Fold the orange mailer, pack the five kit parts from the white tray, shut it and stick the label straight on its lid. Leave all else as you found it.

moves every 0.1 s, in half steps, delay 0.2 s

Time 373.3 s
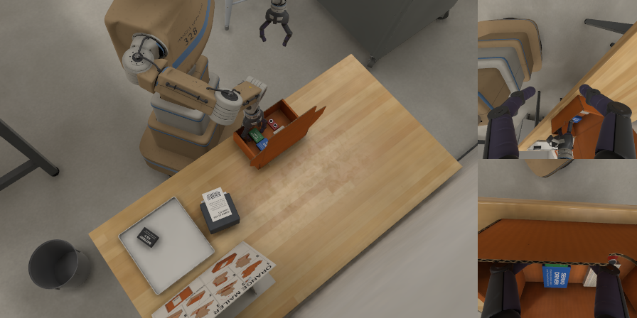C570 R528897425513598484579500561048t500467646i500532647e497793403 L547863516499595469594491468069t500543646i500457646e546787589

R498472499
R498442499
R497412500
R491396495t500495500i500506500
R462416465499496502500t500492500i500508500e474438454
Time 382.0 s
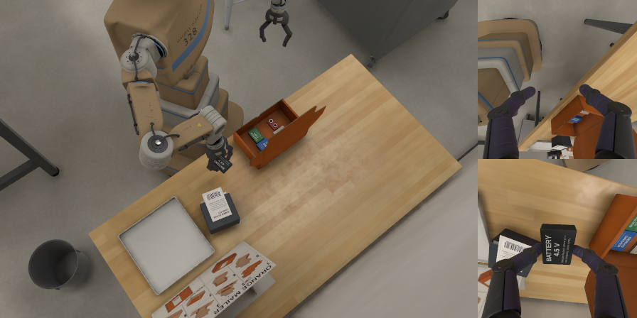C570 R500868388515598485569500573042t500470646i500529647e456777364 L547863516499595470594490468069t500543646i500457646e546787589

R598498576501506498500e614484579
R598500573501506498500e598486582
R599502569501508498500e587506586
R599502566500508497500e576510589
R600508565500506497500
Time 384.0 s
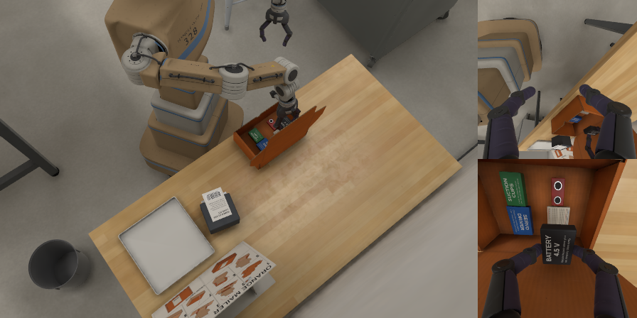C570 R558872425513598483579500562042t500470646i500529647e502782420 L547863516499595469594490468069t500543646i500457646e546787589

R496500499
R496528499
R494564500
R494580500
R496578499
R496562499
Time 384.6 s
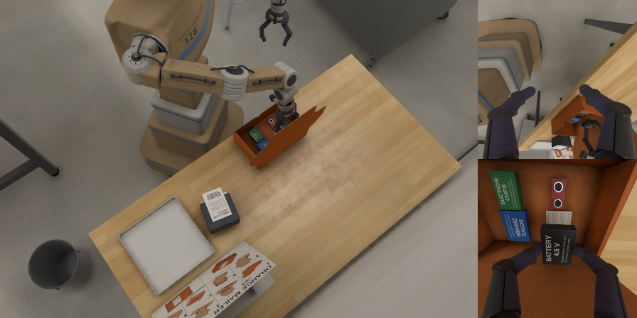C570 R558884425512598483579500562042t500470646i500529647e502791423 L547863516499595469594490469069t500543646i500457646e546787589

R496542499t500513497i500482495
R494520500t500505499i500492498
R494504500t500499500i500501500
Rt500497500i500503500
Rt500495500i500504500
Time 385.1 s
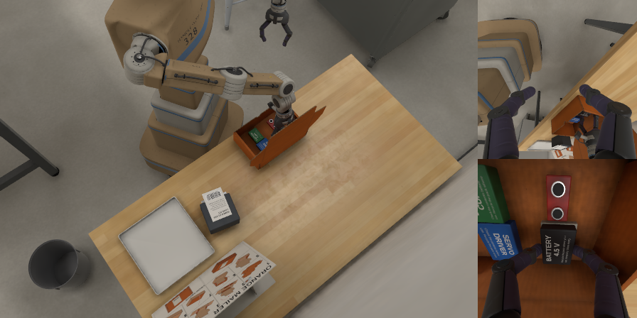C570 R558895426513598483579500562044t500469646i500530647e501800429 L547863516499595469594490468069t500543646i500457646e546787589

R494496498t500492500i500508500
hold
Rt500496500i500505500
Rt500499500
hold
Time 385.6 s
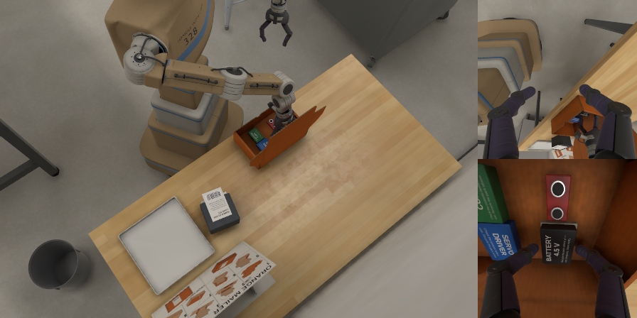C570 R558895425513598483579500562061t500461646i500538647e501800429 L547863516499595469594491468069t500543646i500457646e546787589

hold
hold
hold
R491496498
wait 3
R493470499
R490438502t500506500i500494500
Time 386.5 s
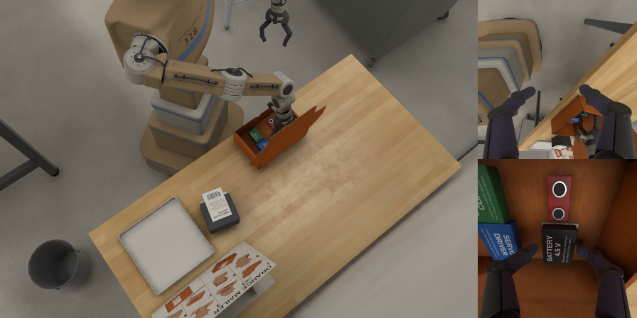C570 R558895425513598483579500562061t500461646i500538647e501799428 L547863516499595469594490468069t500543646i500457646e546787589

R486410507t500512500i500488500e506426463
R477400512500496500500t500512500i500488500e503420460
R458426506497462500500t500504499i500494499e485444429
R440460499496426499500t500503500i500496500e473460406
R434476494497410497500t500505499i500493499e463460405
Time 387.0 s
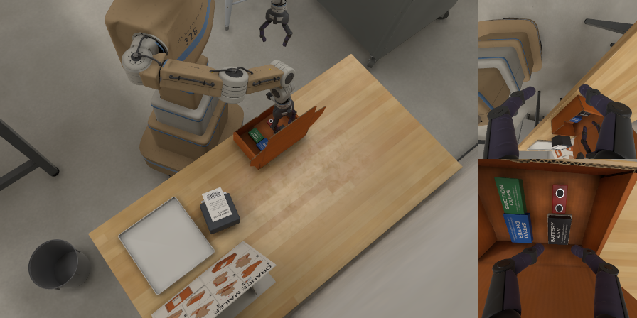C570 R553875427516597484571500571039t500472646i500528647e501782413 L547863516499595469594491468069t500543646i500457646e546787589

R431480494497406497500t500502500i500498500
R433480495497408497500t500505499i500492498
R433480495497406497500t500499500i500502500
R433480495497404497500
R436480495497406497500i500504501
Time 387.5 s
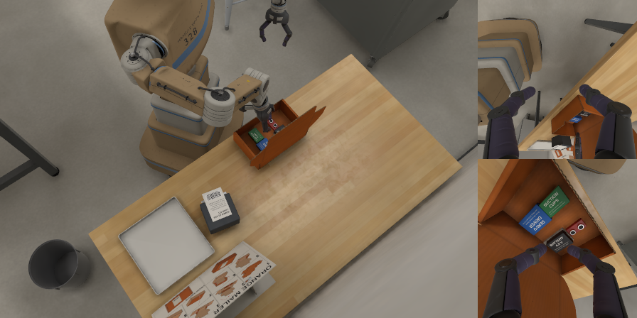C570 R536869426528596500492502600029t500476645i500522645e489773390 L547863516499595469594491468069t500543646i500457646e546787589

R436478495495408496500e446478449
R436480495495406496500e447480454
R437480496495404496500e450482463
R442482497497414497500e456498468
R463486497498444499500e470512474
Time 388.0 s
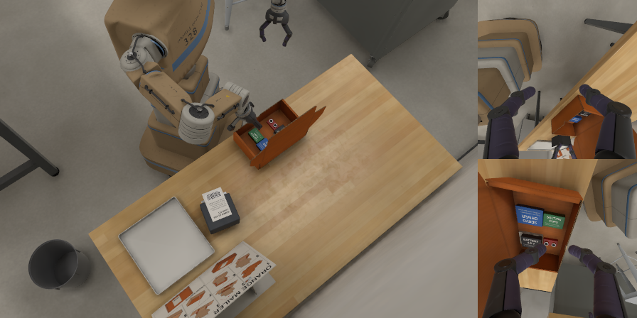C570 R518864425522595521414509550034t500474646i500525646e475768376 L547863516499595469594491468069t500543646i500457646e546787589

R487494500e491512489
R497498500e503500503
Re503498503
hold
hold
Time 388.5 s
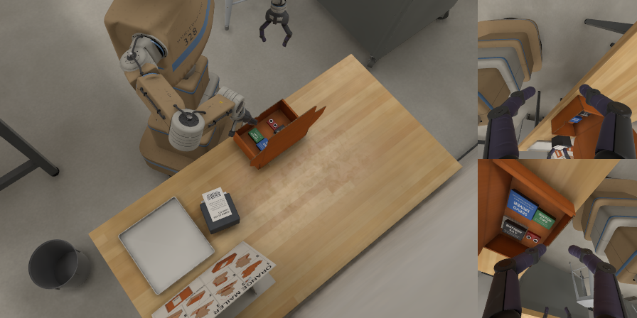C570 R515863425519595524407509536034t500474646i500525646e470769373 L547863516499595469594491468069t500543646i500457646e546787589

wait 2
R500498503
R503498503
hold
R499498502
hold
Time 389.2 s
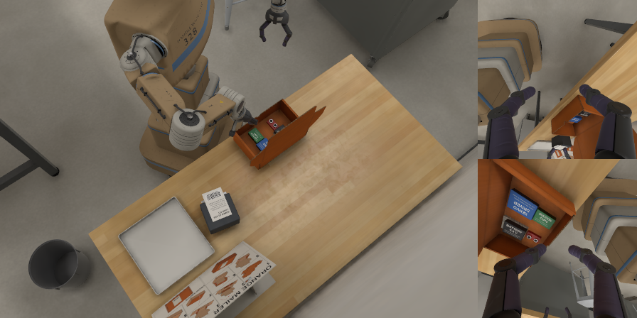C570 R516863426519595524407509536034t500474646i500525646e471769373 L547863516499595469594491468069t500543646i500457646e546787589

hold
B500501498
B502503490
B506507478
B510511464
B513514452
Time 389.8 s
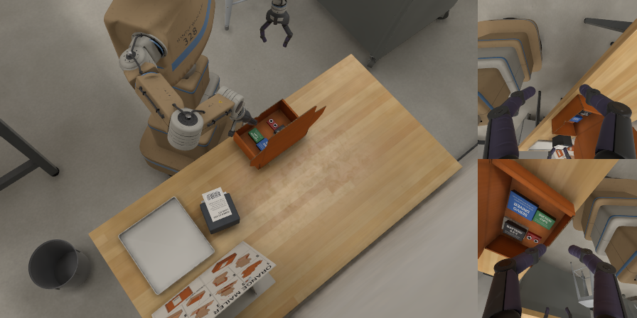C570 R514863424520595523409509539034t500474646i500525646e468769373 L549863513499595469593490465069t500543646i500457646e551787587

B517517441
B519519434
B520521428
B521521427
B521521426
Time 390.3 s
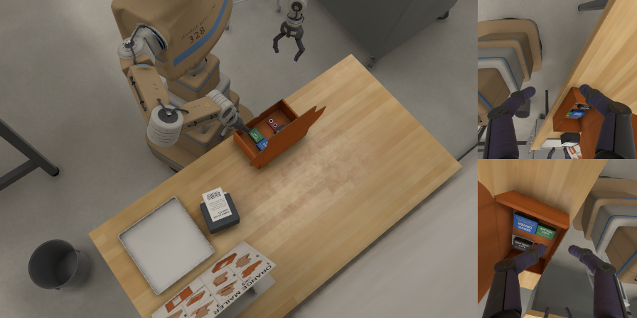C570 R508863417524595518420509559034t500474646i500525646e452769377 L562863496491595471583491445069t500543646i500457646e580787567

B519520431
B518519436
B515516446
B512513456
B509509470
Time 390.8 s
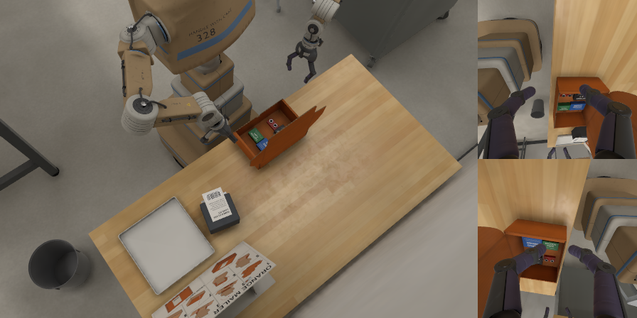C570 R499863410528595511438509578034t500474646i500525646e434769386 L571863472484595474566491425069t500543646i500457646e606787538

B505505483
hold
hold
hold
hold
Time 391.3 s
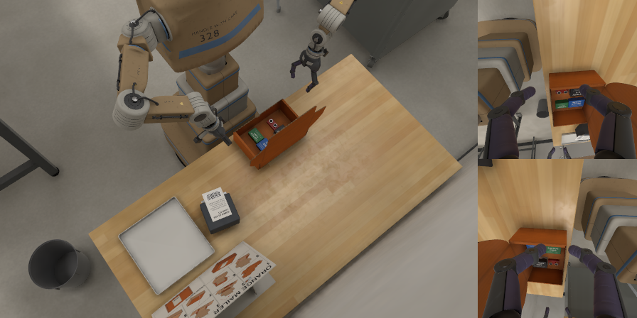C570 R496863409528595510442509581034t500474646i500525646e431769389 L572863468483595475562490422069t500543646i500457646e611787530

hold
R510472482510500477500t500501500i500497500 L513472485480500517500t500488500i500512500
R518446463522500453500t500505499i500491498 L527446468461500533500
R522434453525500443500t500502500i500497499 L536434465452500538500t500488500i500512500
R522434450524500441500t500507498i500490497 L538432462450500539500t500489500i500512500
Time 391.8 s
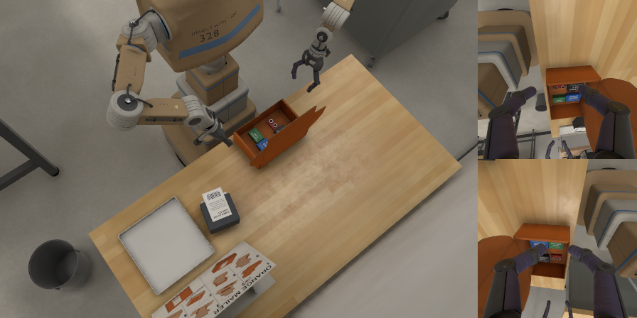C570 R499857405543589517443512581031t500476645i500523646e419771389 L574858464472589463564488424054t500535646i500464646e612788540

R525434450524500441500t500499501i500503501 L541432459449498541500t500498500i500503500
R526438451525500443500 L538436459450498539500t500494498i500509498
R526438451525500443500 L538438462450500539500t500499500i500501500
R526440454523500443500 L535440459452500538500t500493499i500507499
R541450461519500453500 L526448448460498531500t500498501i500502501
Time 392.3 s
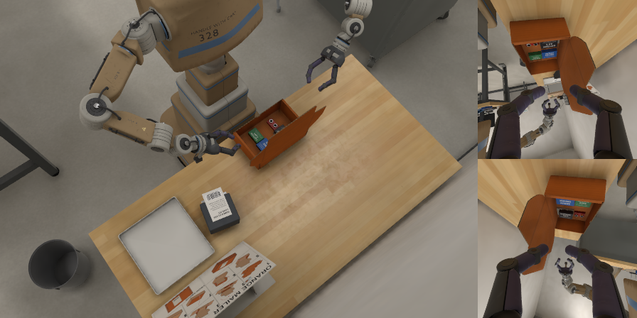C570 R508838391583544535453521586029t500477646i500522646e402782392 L585838451446544429571479433033t500525645i500475646e611794556

R558464473515502468500 L511462435472498523500t500497499i500505499
R578476483512502484500 L495476420487498515500t500501501i500498501
R586486492508502494500e578514483 L485486416496498507500i500499501
R558492500 L487490444500498503500
R519496503 L493494484
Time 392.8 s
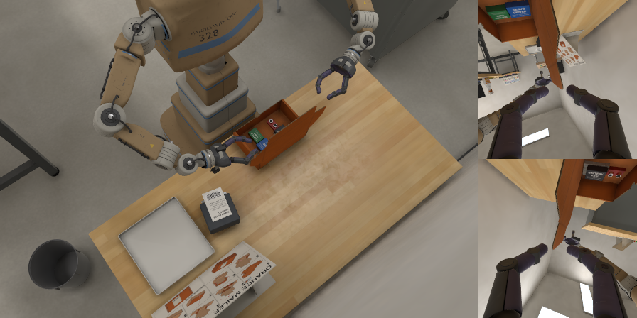C570 R527830385589524539457520588029t500477646i500523646e415790389 L586830431441523423574480436030t500524646i500477646e610801543

R500494506 L496496502
hold
hold
hold
hold
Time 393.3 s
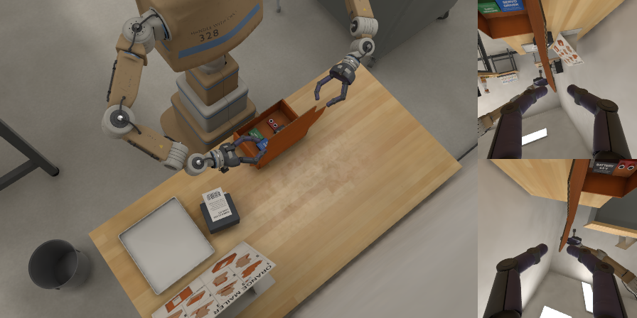C570 R528830385590523538458520588029t500477646i500523646e417790389 L585830430441524423575480437030t500524646i500477647e610801541

hold
L499496502
hold
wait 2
R514498515t500502499i500497499 L482498490498500499500t500497499i500504499
R529498528497500500500t500508498i500490497 L467498477t500492498i500511497
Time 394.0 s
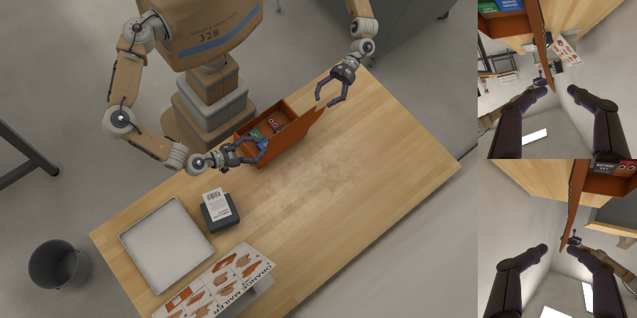C570 R528830385590523538458520588029t500477646i500523646e417790389 L586830430441524423575480437030t500524646i500477647e610801540

R536498531496500499500t500502500i500498500 L461496472498500499500t500496499i500505499
R536496531t500507498i500491497 L461496475497500497500t500491497i500512496
R534496531498500499500t500502501i500500502 L461498475497502497500t500501501i500499501
R532498530497498497500t500503500i500496500 L463498476498502496500t500495499i500508498e495498469
R520498520494498498500t500508498i500489497 L476496485497500495500t500500502i500499503
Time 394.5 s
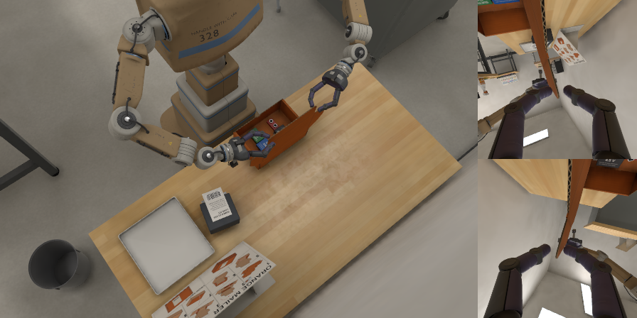C570 R537830393590523537458522588015t500484644i500515644e423791388 L576830422441523423574478437011t500515644i500487644e609803534

R505496507494500498500t500503501i500498501 L491496498497500495500t500498501i500501502
R497496503496500499500t500502501i500499502 Lt500498501i500500502
Rt500500502i500501503 L499496502498500499500t500496501i500503501
Rt500503501i500498501 L499498502t500496500i500505500
Rt500504500i500495500 L499498502t500496500i500505500
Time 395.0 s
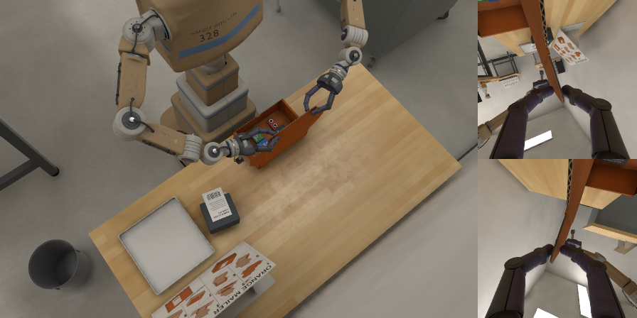C570 R540830395590524537457526586008t500487646i500512647e425791388 L573830420441524423573474437008t500513646i500488647e608803532

Rt500505500i500495500 Lt500495500i500505500
R499498504496498499500t500505500i500495500 L497496503497502497500t500495500i500501500
R495498509479494490500t500504498i500494497 L493498508486506483500t500497498i500507497
R491498513462490483500t500512494i500483491 L490498512475510468500t500490494i500519490
R487502518455488482500t500519489i500473483 L486502517470512461500t500483490i500529483
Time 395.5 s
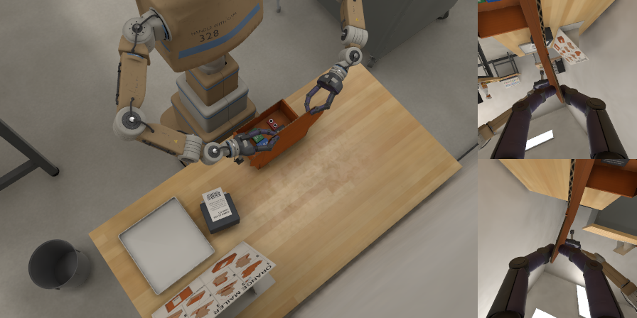C570 R540830395590523538456533584001t500491647i500508647e425791388 L573830421441523423570467437001t500509647i500491647e609803533

R483504520453488481500t500521488i500471482 L486504520469512460500t500480489i500530482
R483508520452488480500t500521488e496490499 L486508522470512458500
R483514520453488481500 L486514522470512458500
R483520520452488482500 L487520521470512458500
R484524518452488482500i500472483 L489524519469512460500i500528483
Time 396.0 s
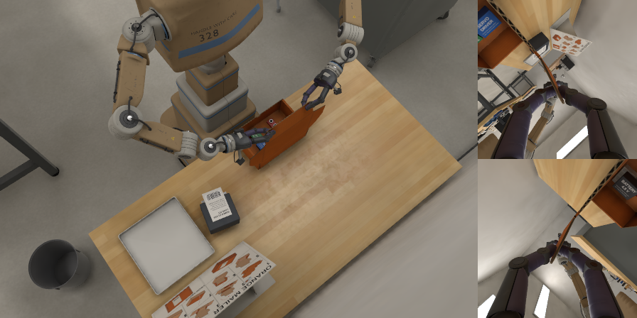C570 R536832401590523538459575552000t500492646i500506646e423789388 L568832426441523423540425447000t500508645i500494646e609802537

R485528514453488481500 L491528516469512460500
R487530512453488481500 L491530513470512458500
R488532511452488482500 L492532512470512458500
R489534509450488481500 L495532509470512458500
R493534505450488481500 L498534506470510458500
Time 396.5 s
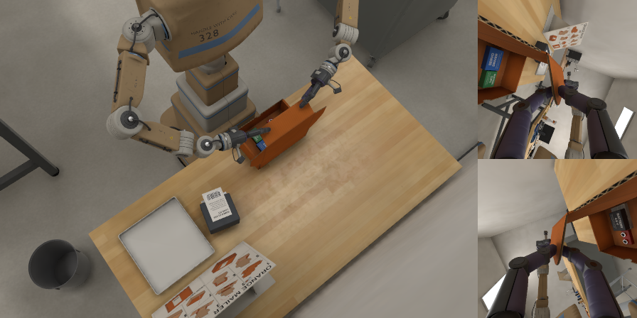C570 R533838404590523538470594514000t500493645i500506646e422791388 L566838429441523423506406467000t500507645i500494646e609803539

R497536500452488482500 L500534503469510460500
R500536494455488482500 L504534498469512460500
R502536491453488481500 L508534494470512458500
R506536487453488481500 L512532489471512460500t500483491i500529481
R509532484456490483500 L512528486473510464500e494502471
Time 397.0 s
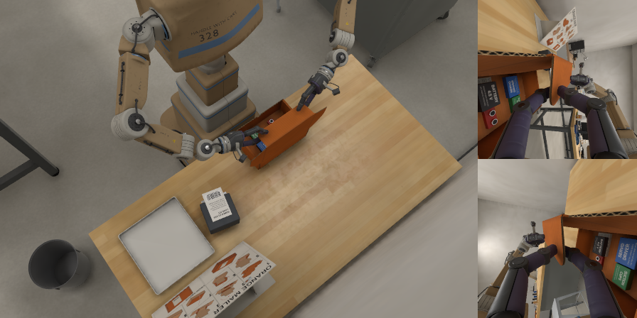C570 R534847404590523538489594469000t500493645i500507646e426795388 L566848429441523423467406497000t500507644i500493646e608806536

R503522490472494492500 L509518492483506477500
Rt500518490i500471481 L503506500
L500502503501500498500
hold
hold
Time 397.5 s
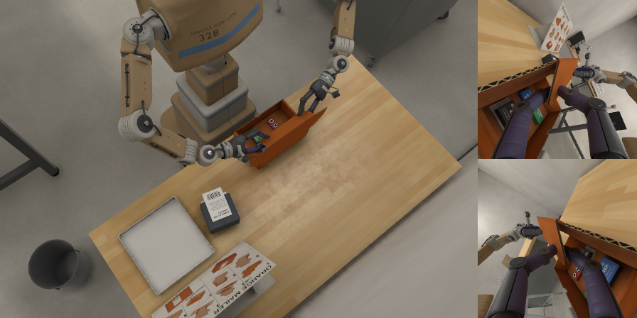C570 R535851402590523538499586449000t500493645i500507646e430797389 L568852427441523423451414512000t500507644i500493647e607806532

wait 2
R496502502505502504500 L500498503505498504500
R492490506521506510500 L495486509516494519500
R487476512540510518500 L491474516527490533500
R485468514549512523500 L490466518533488541500
R487466512550514522500 L491462513534486543500
